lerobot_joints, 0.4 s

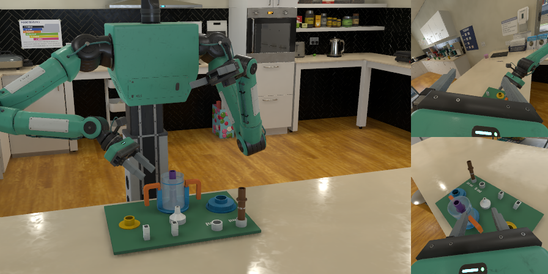R joints 34 60 -60 126 -138 36 19, 515 -152 1030, 54 61 -58, 75 -66 0, 56. L joints 21 15 -10 139 -122 68 -34, 488 58 1297, 52 -85 -7, -78 -45 -43, 110. Torso joints 787. Base. Camera 1792 -449 1515, -90 34 -28, 36 93 0
{"right_j1.pos": 33.9, "right_j2.pos": 60.0, "right_j3.pos": -59.7, "right_j4.pos": 126.4, "right_j5.pos": -138.0, "right_j6.pos": 35.6, "right_j7.pos": 19.1, "right_grip.pos": 51, "left_j1.pos": 21.3, "left_j2.pos": 14.6, "left_j3.pos": -10.3, "left_j4.pos": 139.1, "left_j5.pos": -121.6, "left_j6.pos": 67.9, "left_j7.pos": -34.1, "left_grip.pos": 100, "t1.pos": 786.7, "forward.pos": 0.0, "left.pos": 0.0, "turn_left.pos": 0.0}

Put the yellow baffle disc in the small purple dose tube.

{"right_j1.pos": 31.7, "right_j2.pos": 63.6, "right_j3.pos": -61.8, "right_j4.pos": 114.8, "right_j5.pos": -133.0, "right_j6.pos": 24.2, "right_j7.pos": 13.0, "right_grip.pos": 51, "left_j1.pos": 21.1, "left_j2.pos": 14.6, "left_j3.pos": -10.3, "left_j4.pos": 139.0, "left_j5.pos": -121.6, "left_j6.pos": 67.7, "left_j7.pos": -34.3, "left_grip.pos": 100, "t1.pos": 787.8, "forward.pos": 0.0, "left.pos": 0.0, "turn_left.pos": 0.0}
